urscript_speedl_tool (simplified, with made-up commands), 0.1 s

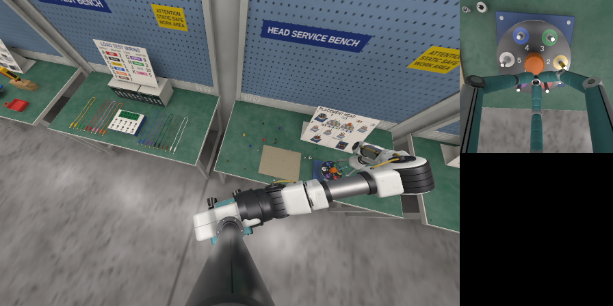R 733 1010 269, 3 100 0, 75 -2 -66, 8, tips 0 -11 199, 9 5 199, -9 6 199. Base. Camera 1180, -1 93 36, 100 1 0

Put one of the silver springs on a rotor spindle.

speedl(in_tool([-0.044, 0.065, 0.048, -0.03, 0.02, -0.22]), a=5)
rq_move(255)
set_thumb([0.000, 0.000, 0.000])
set_index([0.000, 0.000, 0.000])
set_middle([0.000, 0.000, 0.000])
set_base([0.000, 0.000, 0.00])
